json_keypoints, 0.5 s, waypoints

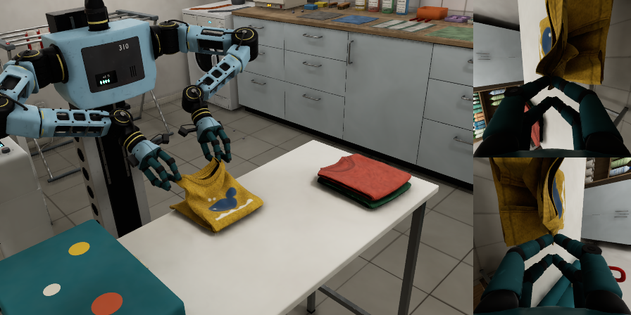R 527 -91 93, 79 17 -59, 60 0 80, 0, tips 19 -5 130, 19 10 131, -19 5 131, -19 -4 132. L 527 85 94, 79 -18 -59, -60 0 -80, 0, tips 19 5 130, 19 -10 132, -19 -4 131, -19 4 131. Base. Camera 1431 -587 688, -69 55 -47, 65 76 -6
{"right": {"points": [432.3, -111.4, 163.9, 521.1, -90.7, 85.3, 533.1, -90.8, 101.3], "thumb": [18.7, -5.2, 129.7], "index": [18.6, 10.0, 131.3], "middle": [-18.6, 4.9, 131.4], "ring": [-18.6, -4.0, 131.5]}, "left": {"points": [432.3, 106.0, 164.1, 521.1, 85.0, 85.6, 533.0, 85.0, 101.7], "thumb": [19.2, 5.3, 130.3], "index": [18.6, -9.8, 132.3], "middle": [-18.6, -4.4, 131.2], "ring": [-18.6, 4.5, 131.4]}, "base": [0.0, 0.0, 0.000]}

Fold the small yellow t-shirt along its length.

{"right": {"points": [412.4, -111.1, 115.5, 510.5, -90.7, 48.8, 520.3, -90.7, 66.2], "thumb": [18.6, 24.4, 108.8], "index": [18.6, -34.7, 92.6], "middle": [-18.6, -37.5, 90.8], "ring": [-18.6, 38.6, 89.8]}, "left": {"points": [412.8, 105.8, 116.0, 511.0, 84.8, 49.5, 520.7, 84.8, 67.0], "thumb": [18.6, -26.1, 107.4], "index": [18.6, 36.9, 90.5], "middle": [-18.6, 37.7, 90.8], "ring": [-18.6, -38.2, 90.6]}, "base": [-0.2, 0.1, 0.000]}
